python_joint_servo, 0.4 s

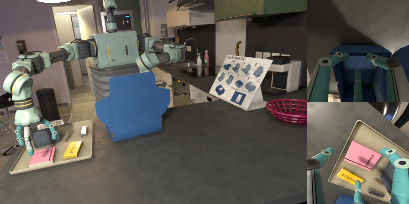R joints 82 55 -93 51 -117 96 -19, 546 -547 86, 0 1 -100, -97 24 0, 122, tips 0 -69 146, 60 34 147, -60 34 147. L joints 80 8 -89 81 -134 108 63, 512 -23 90, 0 1 -100, 91 41 0, 48, tips 0 32 146, 28 -16 146, -27 -16 146. Torso joints 477. Base. Camera 1443 -477 451, -85 43 -30, 48 87 -9
right.servo_j([1.439, 0.960, -1.618, 0.896, -2.038, 1.682, -0.334])
right.gripper.move(0.122)
right.move_thumb(0.000, -0.069, 0.146)
right.move_index(0.060, 0.034, 0.147)
right.move_middle(-0.060, 0.034, 0.147)
left.servo_j([1.399, 0.132, -1.546, 1.409, -2.341, 1.880, 1.102])
left.gripper.move(0.048)
left.move_thumb(0.000, 0.032, 0.146)
left.move_index(0.028, -0.016, 0.146)
left.move_middle(-0.027, -0.016, 0.146)
torso.move(0.477)
base.move(0.000, 0.000, 0.000)

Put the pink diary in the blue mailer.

right.servo_j([1.413, 0.938, -1.609, 0.854, -2.027, 1.652, -0.339])
right.gripper.move(0.123)
right.move_thumb(0.000, -0.069, 0.147)
left.servo_j([1.379, 0.139, -1.547, 1.411, -2.350, 1.861, 1.107])
left.gripper.move(0.054)
left.move_thumb(0.000, 0.035, 0.147)
left.move_index(0.033, -0.019, 0.149)
left.move_middle(-0.028, -0.016, 0.146)
